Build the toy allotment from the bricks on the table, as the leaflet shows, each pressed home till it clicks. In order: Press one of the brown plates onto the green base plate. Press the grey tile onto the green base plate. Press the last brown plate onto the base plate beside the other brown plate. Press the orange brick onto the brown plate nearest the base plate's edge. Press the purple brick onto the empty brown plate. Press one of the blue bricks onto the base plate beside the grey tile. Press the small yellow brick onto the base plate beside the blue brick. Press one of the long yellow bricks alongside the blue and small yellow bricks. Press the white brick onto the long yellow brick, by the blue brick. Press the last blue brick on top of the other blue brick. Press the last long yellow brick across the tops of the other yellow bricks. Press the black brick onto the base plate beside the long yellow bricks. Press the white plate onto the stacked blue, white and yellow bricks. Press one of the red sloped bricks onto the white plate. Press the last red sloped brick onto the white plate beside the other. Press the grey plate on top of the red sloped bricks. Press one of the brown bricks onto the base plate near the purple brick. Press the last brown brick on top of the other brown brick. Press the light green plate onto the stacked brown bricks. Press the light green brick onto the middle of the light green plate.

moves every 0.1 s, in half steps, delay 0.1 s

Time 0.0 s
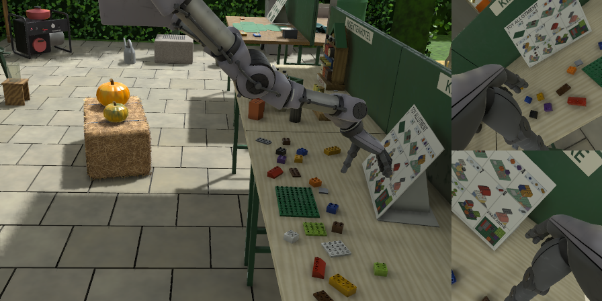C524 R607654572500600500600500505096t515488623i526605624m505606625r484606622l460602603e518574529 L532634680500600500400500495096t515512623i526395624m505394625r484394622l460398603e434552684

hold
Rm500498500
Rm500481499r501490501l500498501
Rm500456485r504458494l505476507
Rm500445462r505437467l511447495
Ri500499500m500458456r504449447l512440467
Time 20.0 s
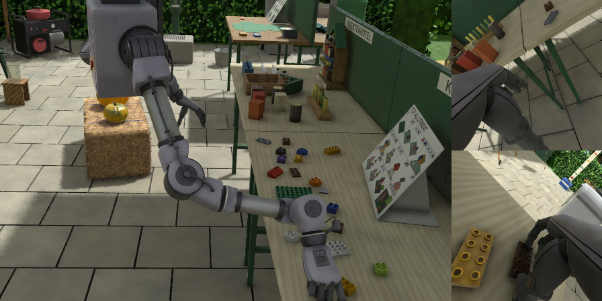C524 R568702486500600499530499405029t515516609i524577610m505543574r489540566l473538559e480641521 L468697761500600500405500469096t515512623i526395624m505394625r484394622l460398603e372615739

Rt501508500i500492498m500500497r500500497l500500497
Rm500500497
R500496500t501508499m500500497r500500497
R500492500i499492497m500500497r500500497l500500498
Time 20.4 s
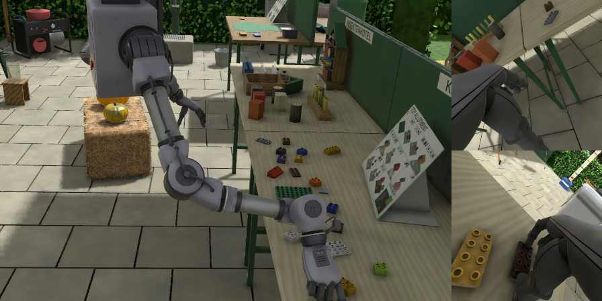C524 R568702486500600499530499405029t515516610i524577610m505543572r489540563l473538557e479641521 L468697761500600500405500469096t515512623i526395624m505394625r484394622l460398603e372615739

R499482498m500500497l500500498
R497472497m500500497r500500497l500500498
R488460496500506500500m500500497l500501498
R477454496500514500500
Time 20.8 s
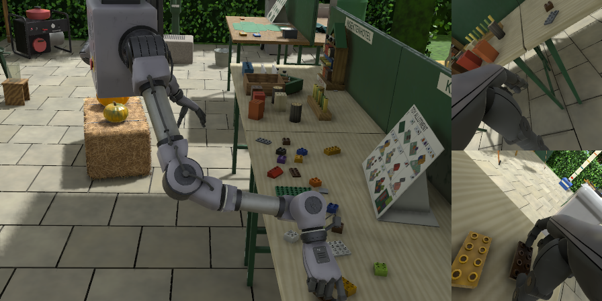C524 R568699486500600499530499405029t515516610i524577610m505543568r489540560l473538555e479640519 L468697761500600500405500469096t515512623i526395624m505394625r484394622l460398603e372615739

R463466494500524500500m500500497r500501498l500501498
R449484493500532500500
R443496493501536502500
R441500492499538503500t502509498m500501498r500501499l500501498
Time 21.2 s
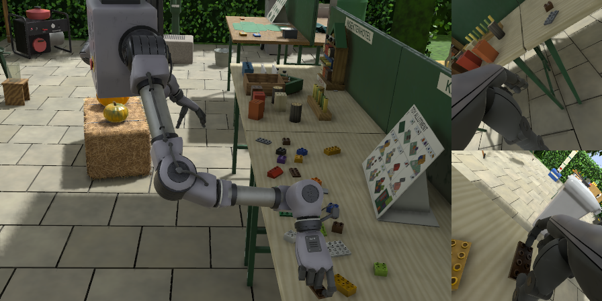C524 R562692485500600499518499402029t515516610i524577610m505543565r488541558l473539553e474636512 L468697761500600500405500469096t515512623i526395624m505394625r484394622l460398603e372615739

R447500492499534503500
R454500493501530502500
R467500494500520500500
R479500496500514500500
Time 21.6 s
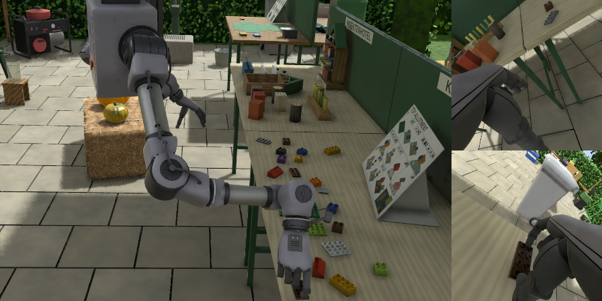C524 R550692483499600499491498400030t515516610i524577610m505544563r488542557l472540551e470633508 L468697761500600500405500469096t515512623i526395624m505394625r484394622l460398603e372615739

hold
R498498501501502502500
hold
hold
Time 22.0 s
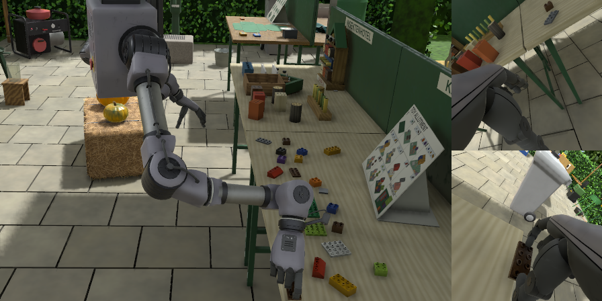C524 R547692483499600499485498401030t515516610i524577610m505544563r488542557l472540551e469632507 L468697761500600500405500469096t515512623i526395624m505394625r484394622l460398603e372615739

hold
B502504500
B506511500
B510520500
B515528500
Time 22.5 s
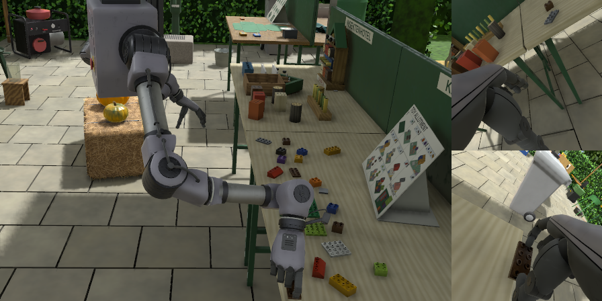C524 R547692484498600499485498401030t515516610i524577610m505544563r488542557l472540551e470632509 L469698762500600500405500469096t515512623i526395624m505394625r484394622l460398603e373615741

B519536500
B523543500
R502502504 B525549500
B528554500
